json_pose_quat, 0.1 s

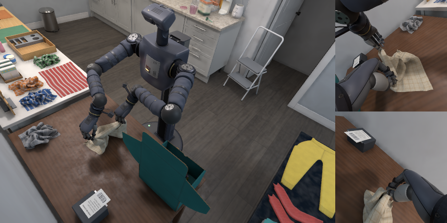R 613 74 131, -1 5 -100, 99 15 0, 0, tips 14 44 124, 21 53 126, 6 51 125, -12 47 122, -28 49 110. L 415 62 131, 0 -6 -100, -100 3 -1, 0, tips 16 -41 124, 22 -53 126, 8 -51 125, -13 -47 122, -27 -49 109. Base. Camera 868 768 1057, -55 -44 -71, -70 71 11
{"right": {"position": [0.613, 0.074, 0.131], "rotation": [0.020, -0.653, -0.757, -0.015], "gripper": 0.000, "thumb": [0.014, 0.044, 0.124], "index": [0.021, 0.053, 0.126], "middle": [0.006, 0.051, 0.125], "ring": [-0.012, 0.047, 0.122], "little": [-0.028, 0.049, 0.110]}, "left": {"position": [0.415, 0.062, 0.131], "rotation": [0.018, 0.696, -0.718, 0.022], "gripper": 0.000, "thumb": [0.016, -0.041, 0.124], "index": [0.022, -0.053, 0.126], "middle": [0.008, -0.051, 0.125], "ring": [-0.013, -0.047, 0.122], "little": [-0.027, -0.049, 0.109]}, "base": [0.000, 0.000, 0.000]}

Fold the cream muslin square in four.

{"right": {"thumb": [0.021, 0.083, 0.099], "index": [0.019, 0.028, 0.113], "middle": [0.005, 0.039, 0.119], "little": [-0.028, 0.050, 0.109]}, "left": {"position": [0.416, 0.063, 0.131], "thumb": [0.022, -0.081, 0.100], "index": [0.018, -0.028, 0.114], "middle": [0.005, -0.039, 0.119]}}
